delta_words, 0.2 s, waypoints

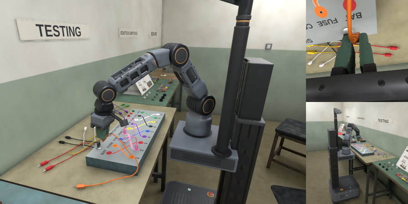R -200 390 678, -12 99 5, -30 1 -95, 11. Base. Camera 532, 1 34 94, 100 -2 0

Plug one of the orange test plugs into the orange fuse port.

R right 9 down 7 away 29 tipnear 5 ccw 1 tipright 16 close 11 B500500500
